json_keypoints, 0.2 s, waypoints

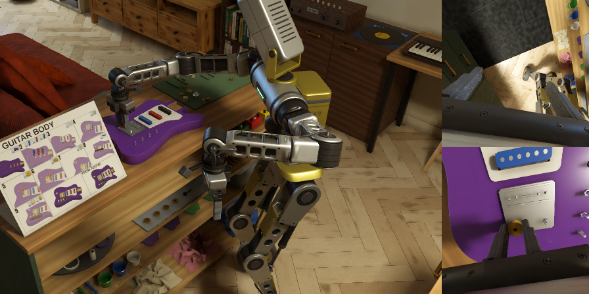R 589 -263 68, 0 -1 -100, -64 77 0, 24. L 379 432 236, 0 0 -100, 0 -100 0, 110. Base. Camera 633 1447 1189, -21 -78 -59, -97 23 4
{"right": {"points": [589.7, -262.7, 188.4, 603.3, -280.3, 68.5, 575.2, -246.4, 68.4]}, "left": {"points": [378.8, 431.4, 356.1, 378.9, 366.5, 236.1, 378.8, 496.5, 236.1]}, "base": [0.0, 0.0, 0.000]}

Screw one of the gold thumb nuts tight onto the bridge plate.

{"right": {"points": [589.9, -261.2, 187.5, 607.1, -283.0, 67.6, 571.9, -240.6, 67.5]}, "left": {"points": [378.9, 431.7, 356.1, 379.0, 366.8, 236.1, 378.8, 496.8, 236.1]}}
